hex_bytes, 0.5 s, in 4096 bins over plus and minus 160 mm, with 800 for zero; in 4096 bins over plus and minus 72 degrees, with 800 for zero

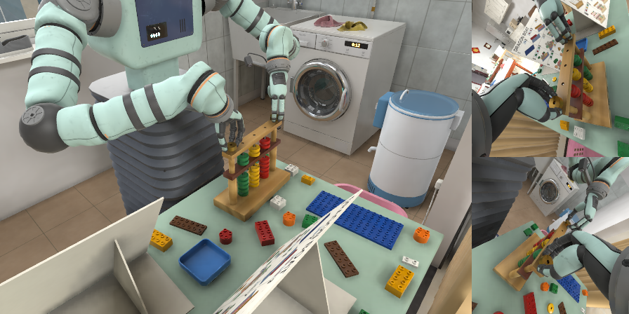R -23 390 641, 0 100 0, 58 0 82, 18, tips 15 22 104, 20 51 105, 5 54 105. L 98 389 787, 0 100 1, -8 -1 100, 18, tips 12 -24 104, 20 -55 105, 5 -53 104. Base. Camera 1320, -1 55 83, 100 3 0

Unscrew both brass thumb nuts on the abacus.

80B7FE80C8088041D4F7D8008008008008008008008008007FE7FA80380B80A1DFF55800800800800800800800800800800800800
